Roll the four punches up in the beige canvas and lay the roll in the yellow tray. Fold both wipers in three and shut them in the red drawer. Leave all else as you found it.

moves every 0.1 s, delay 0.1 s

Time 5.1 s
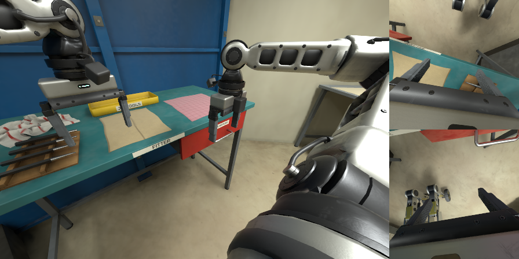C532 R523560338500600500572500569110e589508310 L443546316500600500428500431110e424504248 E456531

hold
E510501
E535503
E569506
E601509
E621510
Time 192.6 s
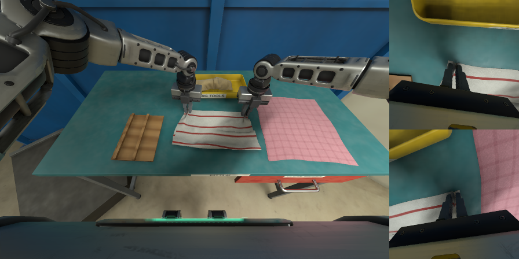C556 R555611345500600500600500491010e599535292 L492611350500600501598500482009e444523308 E500555

R497502500 L502503499
R498502500500500500495 L502503499
R498502500 L503503499499500500500
R498502500 L503503499
R498502500
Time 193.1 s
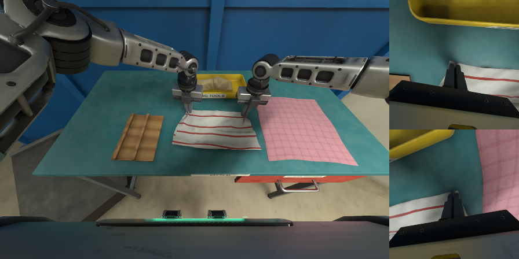C556 R554611345500600501600500491003e599535292 L493611350500600500598500482003e444523308 E500555

hold
hold
R499491498501500500500 L500492497502500500500
R498480494503500500500e509486494 L499481493505499500500
R498473489506500500500 L498474489509499500500e483472496
R498474485508500500500 L497474485511499500500e481472494
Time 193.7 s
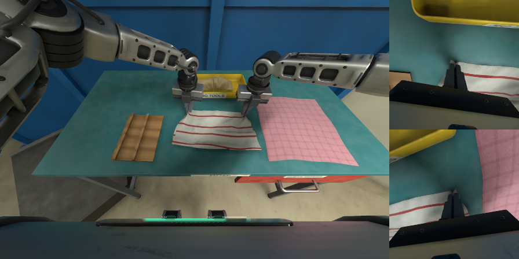C556 R553608343500600503600500491003e600533290 L493608348500600504598500483003e443519307 E500555

R498481483508500500500 L498480484512498500500e486471492
R498486482508500500500 L498485483512498500500e489475492
R498489481508500500500 L498488481512499500500e489482493
R498489482508500500500 L497489481512499500500e489489495
R498492481508500500500 L498492482512498500500e491492496
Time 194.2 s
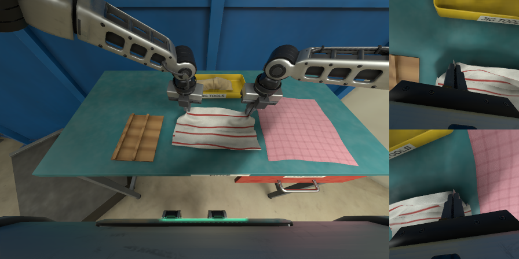C556 R552598334500598518600501491003e608528283 L492598340500597525599504485003e435506304 E500555

R498495481508500500500 L498496482511498499500e496493497
R498497481507500500500 L498497481511499499500
R498498481507500501500 L498498481511499500500
R498503481507500500500 L498502481511499500500
R498507481507500500500 L498506482511498500500
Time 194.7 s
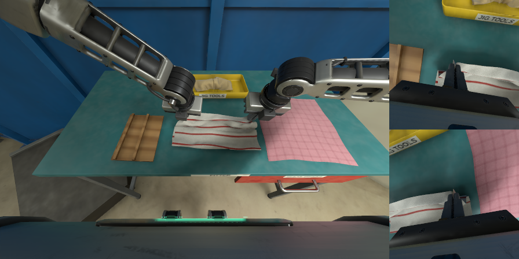C556 R551595324500595532600503491003e614528276 L491595330501589545599505489003e434501302 E500555

R498508482507500500500 L497508482511498500500
R498508482507500500500 L498509482510499499500
R498509484506500500500 L498510484509499499500
R498511486506500500500 L498512486509499500500e518514506
R499513487506500500500 L499512487508499500500e520516505
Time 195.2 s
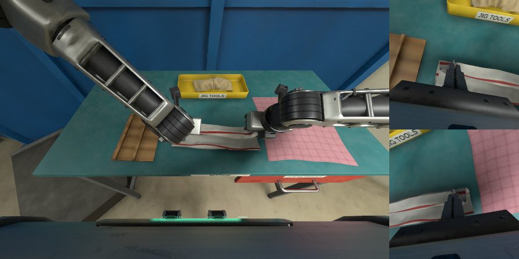C556 R549599315500590544600504492003e617532272 L489599320500579562600506492003e440506304 E500555

R499512487505500500500 L499512488507499500500e517517505
R499507492 L499507493504500500500e511512502
L499503498502500500500e504504501
L500500500
hold
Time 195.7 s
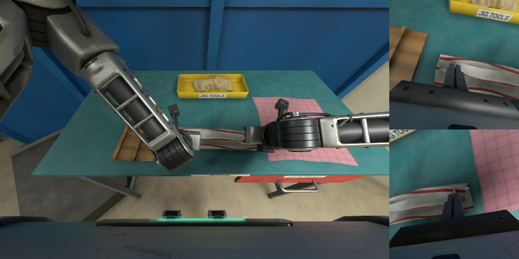C556 R549603310500587550600504492003e617536271 L489603316500572569600506493003e447512306 E500555

hold
hold
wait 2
R499499501499493496500 L501499501498506505500
R498497502498486493500 L501497502496511510500
R498496502497484491500e498489506 L502496502495514512500
